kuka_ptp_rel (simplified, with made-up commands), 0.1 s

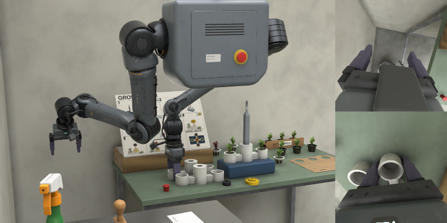R joints 66 1 -117 80 -59 -19 -101, 349 22 21, 0 0 -100, 100 0 0, 60. L joints 15 -11 39 104 55 -88 -95, 448 460 151, 43 0 -90, 0 -100 0, 94. Torso joints 559. Base. Camera -1333 606 624, 93 -31 -18, -32 -95 -2

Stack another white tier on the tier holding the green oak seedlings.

R: GRIP(43.4)
